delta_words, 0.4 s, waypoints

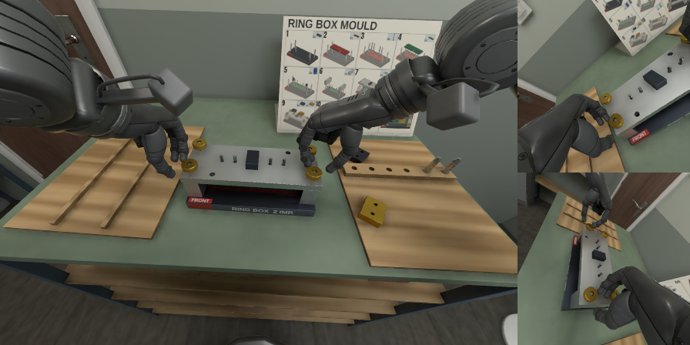R 119 234 249, 0 100 0, -85 0 52, 24, tips 15 27 124, 23 66 126, 6 66 126, -10 41 66, -21 39 60. L -147 234 240, 0 100 0, -7 0 -100, 24, tips 15 -27 124, 24 -67 125, 6 -67 125, -10 -40 66, -22 -39 60. Base. Head -4 30. Camera 335, 2 73 69, 100 -2 0

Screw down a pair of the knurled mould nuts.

R left 3 open 1t500500500i500500500m500500500l501500499 L near 2 open 1t500500500i500501500m500500500r500500500l500500500 B500500500 E501500
